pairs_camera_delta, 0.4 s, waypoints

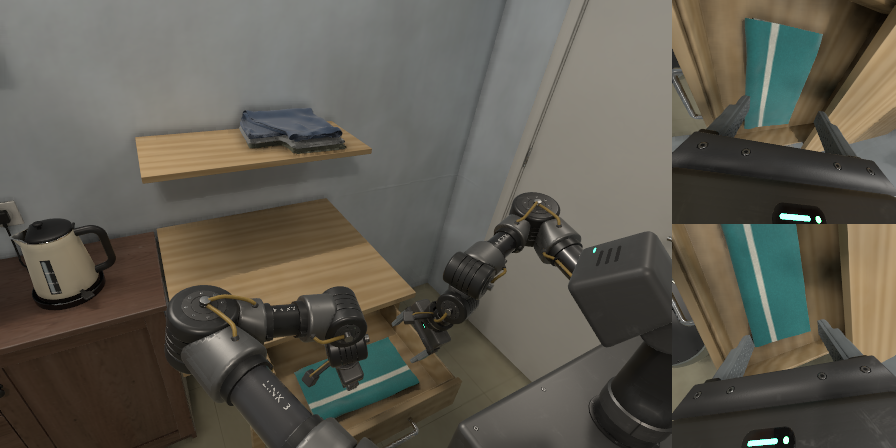R 182 302 944, -42 61 67, -39 -79 47, 90. L 15 337 867, -1 52 85, -39 -79 48, 90. Base. Camera 1623, 7 -84 -54

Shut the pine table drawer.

R: position x=+2 y=+0 z=-4 rotation rx=+0.3 ry=+0.0 rz=+0.1 | L: position x=+2 y=+0 z=-4 rotation rx=+0.3 ry=-0.5 rz=+0.6 | base forward=-79 left=+0 turn_left=-0.1
